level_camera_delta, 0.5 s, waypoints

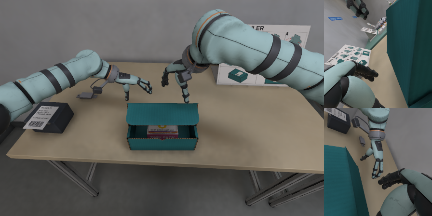R 38 293 345, 3 100 -4, -60 5 80, 81, tips 13 -10 103, 18 90 104, 3 90 105. L -94 408 457, 26 97 4, -95 26 -17, 81, tips 13 10 103, 17 -88 105, 3 -89 105. Base. Head 0 40. Camera 531, 0 73 69, 100 0 0

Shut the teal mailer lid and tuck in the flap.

R494500500500504500500t500500500m500500500 L500501501500500500500t501499500i500499500m500500500 B500500500
